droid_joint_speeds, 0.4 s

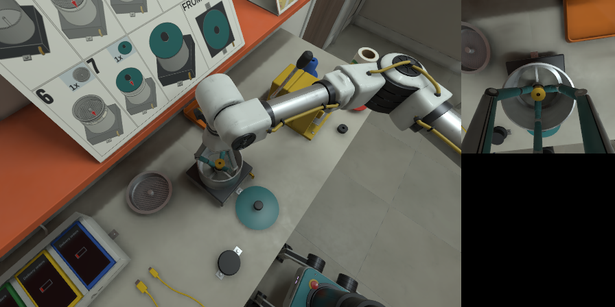R joints 94 31 -89 89 90 -91 -167, 659 -123 106, 0 0 -100, -70 -71 0, 27, tips 0 -19 198, 17 10 199, -18 10 199. Torso joints 319. Camera 508 110 725, 20 -40 -89, -84 -53 5

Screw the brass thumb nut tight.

[0.01, 0.01, -0.02, 0.01, 0.01, 0.02, 1.39, 0.94, 0.000, 0.011, -0.007, -0.016, -0.007, -0.009, 0.015, -0.008, -0.009, 0.001]
